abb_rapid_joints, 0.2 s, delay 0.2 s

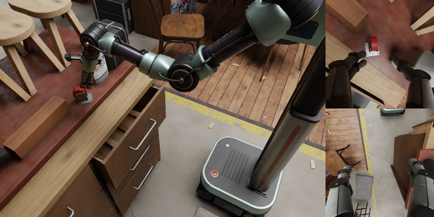R joints 57 0 59 0 -116 -90, 657 -237 541, 0 0 -100, 0 100 0, 126, tips 0 -75 146, 12 74 147, -12 74 147. L joints 37 16 68 14 -79 123, 699 378 439, 45 4 -89, 58 -78 26, 60, tips 0 39 145, 12 -38 147, -12 -38 147. Torso joints 890. Camera 54 847 1096, 34 -55 -77, -87 -49 -4
T_ROB_R: MoveAbsJ [56.9,0.0,58.7,0.0,-115.6,-90.0], vmax, fine, tool0;
T_ROB_R: g_MoveTo 126.1;
T_ROB_R: Set_thumb [0.0,-74.9,145.6];
T_ROB_R: Set_index [11.5,73.6,146.7];
T_ROB_R: Set_middle [-11.5,73.6,146.7];
T_ROB_L: MoveAbsJ [37.4,16.2,67.8,13.8,-78.8,123.3], vmax, fine, tool0;
T_ROB_L: g_MoveTo 60.0;
T_ROB_L: Set_thumb [0.0,39.1,145.4];
T_ROB_L: Set_index [11.5,-38.0,146.8];
T_ROB_L: Set_middle [-11.5,-38.0,146.8];
Set_torso [889.5];

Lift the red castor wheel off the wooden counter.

T_ROB_L: MoveAbsJ [39.4,15.3,58.7,12.1,-71.5,124.4], vmax, fine, tool0;
T_ROB_L: g_MoveTo 60.5;
T_ROB_L: Set_thumb [0.0,39.2,145.3];
T_ROB_L: Set_index [11.5,-38.7,146.0];
T_ROB_L: Set_middle [-11.5,-38.7,146.0];
